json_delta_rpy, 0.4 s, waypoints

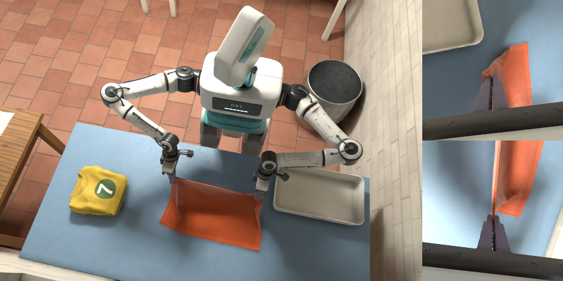R 428 -234 135, 35 3 -94, 94 0 35, 3. L 430 164 136, 35 0 -94, 93 -7 35, 4. Base. Camera 806 9 1536, -40 -7 -91, -19 98 1

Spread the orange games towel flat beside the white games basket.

{"right": {"position": {"x": -36.0, "y": 0.6, "z": -38.1}, "rotation": {"roll": -0.1, "pitch": 2.4, "yaw": -0.1}, "grip": 0.00}, "left": {"position": {"x": -36.2, "y": 0.9, "z": -38.3}, "rotation": {"roll": 1.3, "pitch": 2.3, "yaw": -3.1}, "grip": 0.05}, "base": {"forward": -0.1, "left": 0.0, "turn_left": 0.0}}
